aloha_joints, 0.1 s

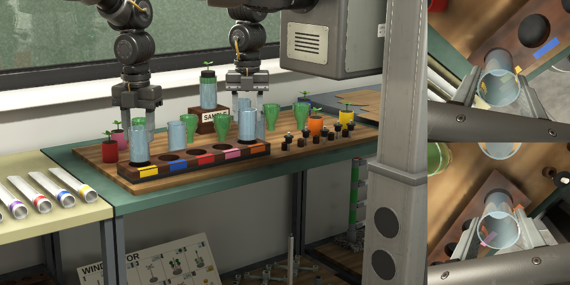R joints 93 -9 -111 96 -69 1 52, 419 45 116, 0 0 -100, -61 -79 0, 48. L joints 99 53 -122 119 -65 -7 98, 422 362 116, 0 0 -100, -82 -57 0, 49. Torso joints 768. Base. Camera -857 985 518, 80 -52 -29, -55 -84 -1
[1.723, 0.924, -2.129, 2.081, -1.143, -0.126, 1.715, 0.45, 1.616, -0.154, -1.929, 1.667, -1.202, 0.011, 0.899, 0.44, 0.768, 0.000, 0.000, 0.000]

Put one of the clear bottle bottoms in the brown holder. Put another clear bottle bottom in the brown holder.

[1.720, 0.925, -2.130, 2.079, -1.140, -0.129, 1.712, 0.43, 1.613, -0.153, -1.931, 1.667, -1.200, 0.008, 0.896, 0.43, 0.768, 0.000, 0.000, 0.000]
